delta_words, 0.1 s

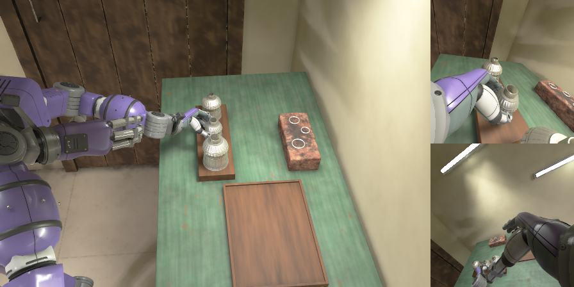R -216 569 608, 14 49 86, 99 -4 -14, 96, tips 15 -12 123, 21 106 124, 4 106 125, -13 107 122. L -21 990 1011, 78 63 -6, -7 0 -100, 47, tips 15 -15 125, 21 -77 125, 4 -77 125, -12 -72 121. Base. Camera 1060, -1 72 69, 100 1 0

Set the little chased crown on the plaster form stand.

R right 0 L left 1 down 1 cw 1 close 15t499495499i499503500m500502500r500501500
